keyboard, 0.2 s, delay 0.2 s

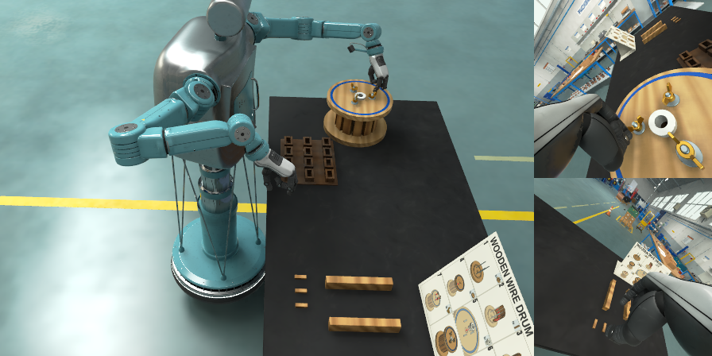R 59 994 988, 1 100 0, 96 0 -28, 26, tips 15 18 124, 15 75 125, 6 43 74. L 457 1132 1687, 0 100 0, -47 0 88, 0, tips 21 -44 80, 18 -46 123, 6 -43 74. Base. Camera 2157, 2 69 72, 100 -2 0

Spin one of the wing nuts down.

R> x1 L> a2 r16 w2
